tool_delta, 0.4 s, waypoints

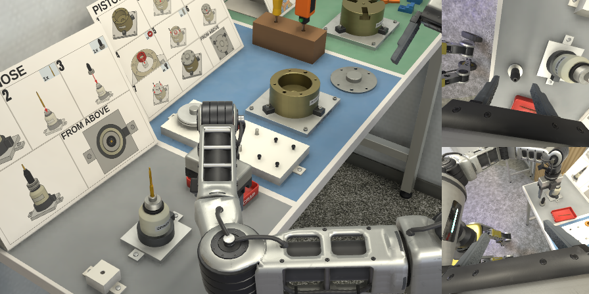R 345 617 945, -52 67 -53, -75 -6 66, 110. L -10 867 866, 0 100 0, -82 0 57, 64. Camera 1815, 0 64 77, 100 1 0

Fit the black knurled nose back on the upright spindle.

R500500500 L500500504500500496503
